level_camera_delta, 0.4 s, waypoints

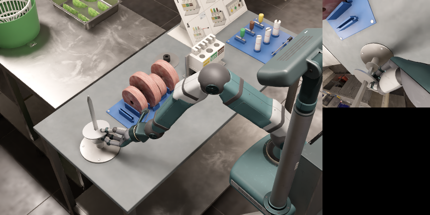R -289 1416 1114, -95 -10 28, -13 99 -9, 0, tips 15 38 124, 22 52 124, 4 53 124. Base. Camera 1535, -3 75 66, 100 4 0

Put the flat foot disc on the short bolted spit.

R499538499499500498500t501515495i499491496m500496499 B500500500
